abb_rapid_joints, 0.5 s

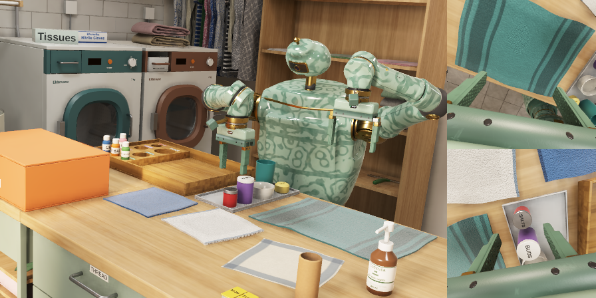R joints 114 1 -88 50 -125 122 -160, 612 -16 123, 0 1 -100, -21 -98 -1, 70. L joints 138 49 -101 89 162 -134 89, 516 297 234, 1 1 -100, -4 -100 -1, 110. Torso joints 228. Base. Camera 2022 754 545, -85 -48 -22, -51 86 8
T_ROB_R: MoveAbsJ [113.9,0.9,-87.8,50.3,-124.9,122.0,-159.7], vmax, fine, tool0;
T_ROB_R: g_MoveTo 70.4;
T_ROB_L: MoveAbsJ [138.1,48.6,-100.7,88.9,162.2,-134.4,88.9], vmax, fine, tool0;
T_ROB_L: g_MoveTo 110.0;
Set_torso [227.5];
Set_base [0.0,0.0,0.0];

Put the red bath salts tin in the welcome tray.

T_ROB_R: MoveAbsJ [111.1,1.9,-87.6,51.9,-125.4,119.2,-157.4], vmax, fine, tool0;
T_ROB_L: MoveAbsJ [138.0,48.5,-100.7,88.8,162.1,-134.3,88.8], vmax, fine, tool0;
Set_base [0.1,0.0,0.0];
